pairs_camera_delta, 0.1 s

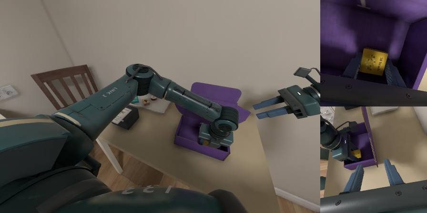R 379 17 408, -65 37 66, 39 -59 71, 46. L 219 172 487, 8 64 76, 93 24 -29, 49. Base. Camera 468, 0 -77 -64

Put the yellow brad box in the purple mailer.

R: position x=+0 y=+0 z=+0 | L: position x=+0 y=+4 z=+3 grip=-2
